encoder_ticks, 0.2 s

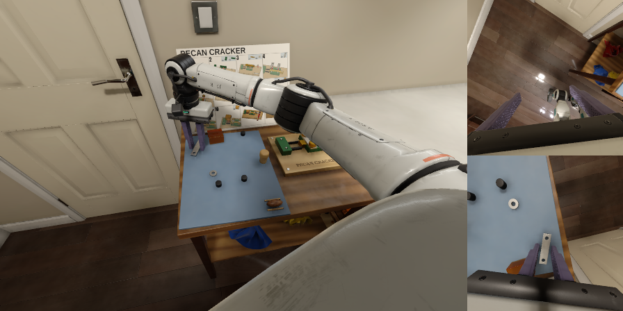R joints 81 17 -73 55 -105 96 78, 603 -152 21, 0 0 -100, 67 75 0, 31. L joints 146 73 -123 118 113 -102 62, 347 349 190, 0 0 -100, 33 -94 0, 128. Torso joints 324. Base. Head -29 46. Camera 140 -40 444, 61 -34 -72, -49 -87 0
2965,2239,1212,2674,848,3138,2934,31,3704,2882,652,3387,3330,889,2753,128,324,0,0,2048,1712,2570

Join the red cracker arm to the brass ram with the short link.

2965,2238,1212,2672,848,3139,2933,8,3704,2881,652,3387,3330,889,2753,128,324,0,0,2048,1713,2570
